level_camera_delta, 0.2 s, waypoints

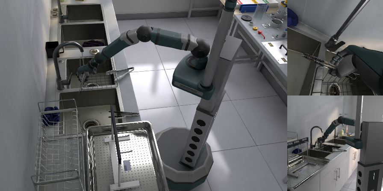R -337 1311 1428, -7 100 -7, -97 -6 23, 17, tips 15 29 125, 25 59 126, 6 63 125. Base. Camera 1376, 5 71 70, 100 -7 0

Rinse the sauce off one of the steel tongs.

R494508494491510504485t501503499i498497499m500499501 B500500500
